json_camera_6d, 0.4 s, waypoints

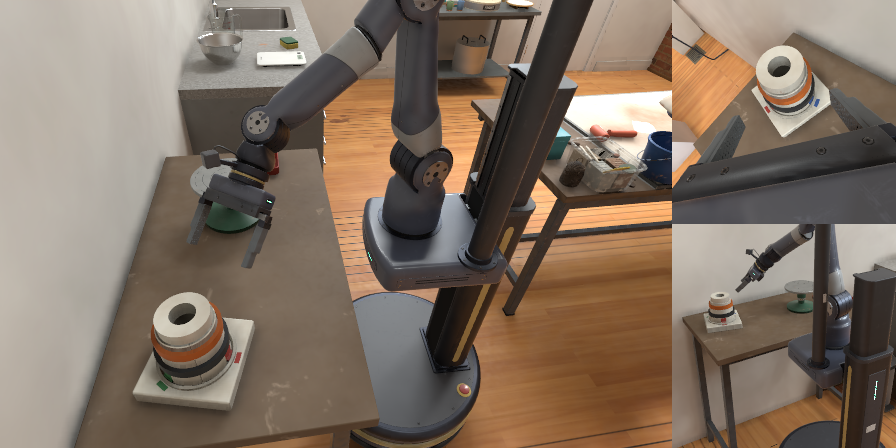R -201 44 691, -35 94 -3, -88 -32 34, 110. Base. Camera 700, 3 -76 -65
{"arm": {"position": [-0.201, 0.044, 0.691], "rotation": [-0.305, -0.149, -0.941, -0.885, -0.321, 0.338], "gripper": 0.110}, "base": [0.000, 0.000, 0.000]}

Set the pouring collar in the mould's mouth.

{"arm": {"position": [-0.201, 0.045, 0.693], "rotation": [-0.306, -0.149, -0.940, -0.884, -0.321, 0.339], "gripper": 0.110}, "base": [0.000, 0.000, 0.000]}
